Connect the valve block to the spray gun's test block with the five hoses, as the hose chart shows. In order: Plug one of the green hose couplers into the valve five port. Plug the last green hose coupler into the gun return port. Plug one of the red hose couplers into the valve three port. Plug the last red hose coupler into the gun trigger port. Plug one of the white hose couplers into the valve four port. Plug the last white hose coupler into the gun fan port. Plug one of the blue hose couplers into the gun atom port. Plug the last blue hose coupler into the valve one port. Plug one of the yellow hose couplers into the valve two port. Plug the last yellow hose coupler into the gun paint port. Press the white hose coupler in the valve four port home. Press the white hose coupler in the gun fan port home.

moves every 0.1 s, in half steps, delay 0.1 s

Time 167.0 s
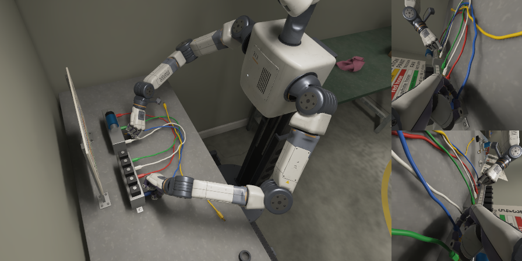C550 R448750445442580482543511410003t519534606i519557608m506545562r490543556l478542551e510693538 L480751371450584477542500409000t518463605i519446607m507455562r490458556l478458550e592708352

R491500492e483490485
R491500495501498498500e489494491
R489498495t500512494i502488494m500500501
R489502495t500514493i502487493
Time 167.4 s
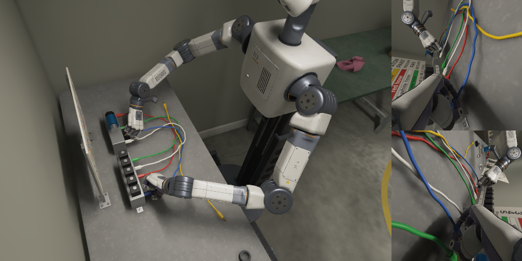C550 R447750444446582481547511412003t519534606i519557608m506545562r490543556l478542551e507692535 L480751371450584477542500409000t518463605i519446607m507455562r490458556l478458550e592708352

R489502495498500499500
R489500495495500497500t500515492i502486492
R487502494493500496500t500517490i499485490
R485504493498500499500t500519489i499483489
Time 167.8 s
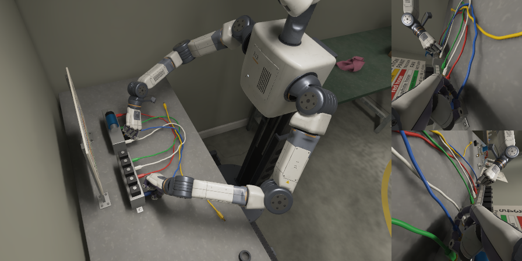C550 R445750443448582479547507412002t520534606i521557608m506545563r490543556l478542551e507693534 L480751371450584477542500409000t518463605i519446607m507455562r490458556l478458550e592708352

R485504493513500506500t501521488i502481487
R484504495
R486500496497500501500
R488500497489502498500
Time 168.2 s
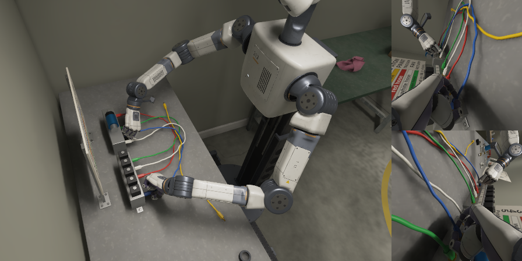C550 R445750443447582481548511413002t519534606i519557608m506545563r490543556l478542551e506692533 L480751371450584477542500409000t518463605i519446607m507455562r490458556l478458550e592708352

R492502498496502500500
R495502497502502501500
hold
R495502497502502501500
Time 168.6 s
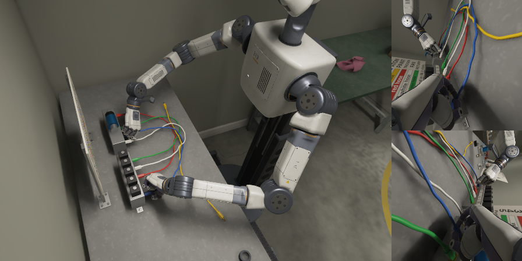C550 R445750443447582480548510413002t519534606i519557608m506545563r490543556l478542551e506692534 L480751371450584477542500409000t518463605i519446607m507455562r490458556l478458550e592708352

hold
hold
Rt501516491i503485490
Rt500506497i501494497
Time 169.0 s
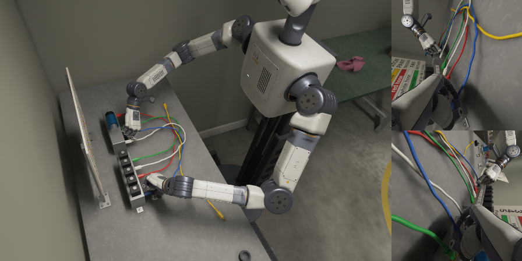C550 R445750443447582480548510413002t519534606i519557608m506545563r490543556l478542551e506692534 L480751371450584477542500409000t518463605i519446607m507455562r490458556l478458550e592708352

Rt500499500i500501500
Rt500497500i500503500
Rt500495500i500505500
hold
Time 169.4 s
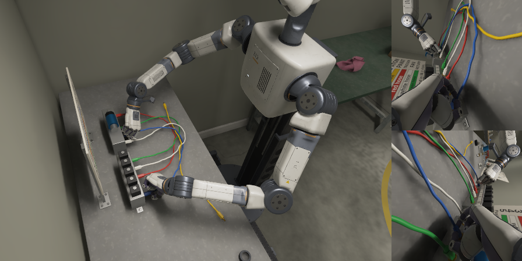C550 R445750443446582481547511413005t519531606i519558607m506545563r490543556l478542551e506692534 L480751371450584477542500409000t518463605i519446607m507455562r490458556l478458550e592708352

Rt500496500i499505501
Ri499506501
R498504499t501495501
R511506505503508499500i499507502
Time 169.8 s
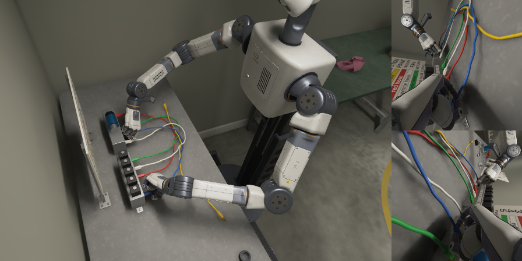C550 R445750443446582481547511413007t518530605i519559607m506545563r490543556l478542551e506692534 L480751371450584477542500409000t518463605i519446607m507455562r490458556l478458550e592708352

R524508510503514499500t502495501i499507502
R523510509503512499500t502496501i499506502
Rt501499501i499505502
Rt500503500
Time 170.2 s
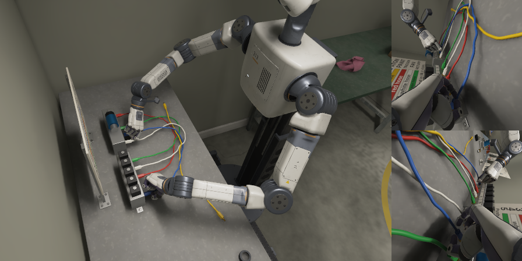C550 R448750445445582486541512410014t519526607i518564608m506545563r490543556l478542551e508692537 L480751371450584477542500409000t518463605i519446607m507455562r490458556l478458550e592708352

Rt500505498i500503501
Rt500504499
Rt500503500i501501501
Rt500501501
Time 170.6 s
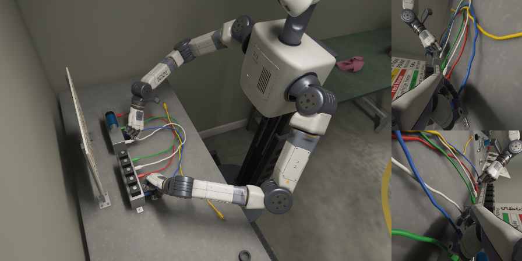C550 R448750445445582486541512410009t519530606i518564609m506545563r490543556l478542551e508692537 L480751371450584477542500409000t518463605i519446607m507455562r490458556l478458551e592708352

R501502498t498501500i500499500m500499505r500498505l500498504
R500502500t498504500i500494499m500499511r500497510l501497509
Ri500494499
Rt500504500i501494499m500500507
Ri501495500
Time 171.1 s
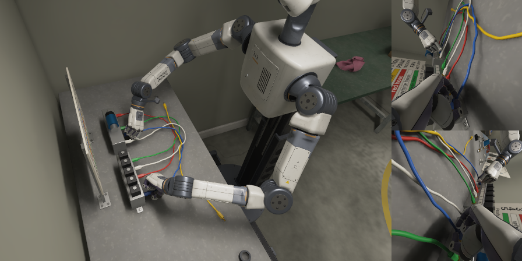C550 R448750445445582486541512410003t518533607i518559608m506543573r490540565l479539559e508692537 L480751371450584477542500409000t518463605i519446607m507455562r490458556l478458550e592708352

Rt500502500i501495500
Rt500497500i501495500
Rt500504498i501495497m500500499l500501499
Rt501513493i502488492m500500497r500500497l500500498
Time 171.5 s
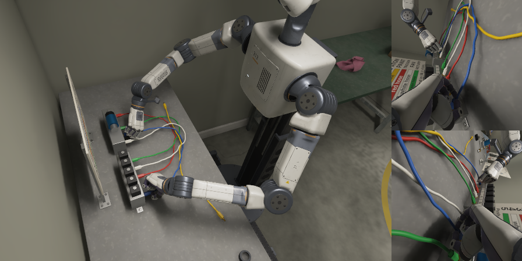C550 R448750445445582486541512410000t518533607i519554608m506544574r490540566l479539560e508692537 L480751371450584477542500409000t518463605i519446607m507455562r490458556l478458550e592708352

Rt502521488i503483487l501500497
Rt502520488i503482487m500500497r500500497l501500497
R497500498498500499500m500500497r500500497
R494500494497500498500m500500497r500500497l501500497
